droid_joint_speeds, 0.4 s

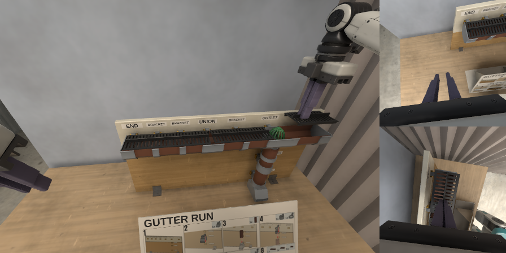R joints 110 41 -91 44 92 -110 93, 563 -432 418, -1 1 -100, -100 -1 1, 3. L joints 115 71 -85 131 -82 97 -119, 387 279 394, 34 1 -94, 1 -100 -1, 22. Torso joints 389. Base. Camera 159 -9 659, 83 -9 -54, -11 -99 0

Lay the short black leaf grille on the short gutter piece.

[-0.11, -0.01, 0.02, -0.01, -0.02, 0.10, -0.01, 1.00, 0.00, 0.00, 0.00, 0.00, 0.00, 0.00, 0.00, 0.83, 0.000, 0.000, 0.000, 0.000]
